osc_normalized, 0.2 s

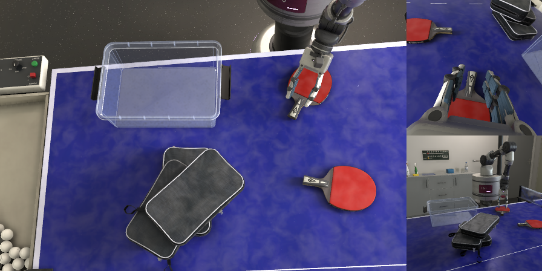R 429 177 87, 72 -3 -69, -5 -100 0, 52. Camera 1091 305 1441, -28 -24 -93, -46 89 -10

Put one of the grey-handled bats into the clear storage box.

[0.002, 0.001, -0.148, 0.000, 0.000, 0.000, 0.13]
